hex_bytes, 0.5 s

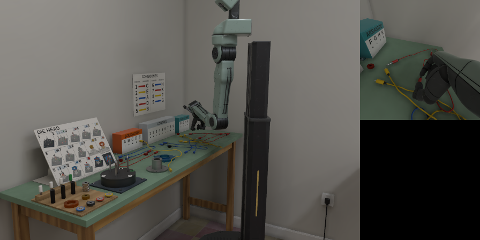R 122 514 2436, -25 93 28, 74 0 67, 11, tips 22 34 128, 24 76 130, 8 52 89, -13 48 79. Base. Camera 586, 0 18 98, 100 0 0

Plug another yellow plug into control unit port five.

7EE5EC7E89A87C03B5EA57FD8197FD7FD812805800800800800800800800800800
